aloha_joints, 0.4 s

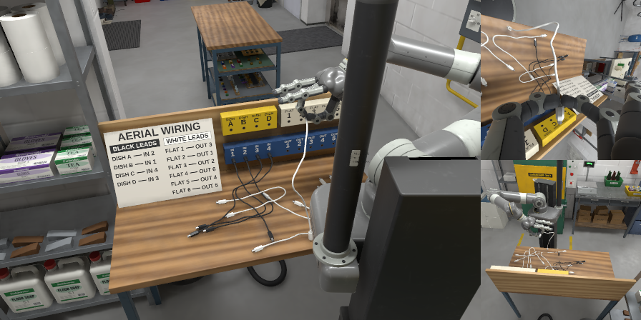R joints 66 79 106 125 -65 79 -69, 421 175 383, -17 65 -74, -18 72 67, 0, tips 0 -14 158, 30 118 163, 0 10 160, -30 116 164. Torso joints 882. Base. Camera -558 301 944, 80 7 -59, 5 -100 -4
[1.144, 1.387, 1.853, 2.178, -1.127, 1.374, -1.209, 0.00, 0.000, -0.014, 0.158, 0.030, 0.118, 0.163, 0.000, 0.010, 0.160, -0.030, 0.116, 0.164, 0.882, 0.000, 0.000, 0.000]

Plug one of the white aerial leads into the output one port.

[1.055, 1.528, 1.603, 2.033, -1.229, 1.276, -1.354, 0.00, 0.000, -0.011, 0.156, 0.030, 0.117, 0.163, 0.000, 0.004, 0.158, -0.030, 0.116, 0.164, 0.883, 0.000, 0.000, 0.000]
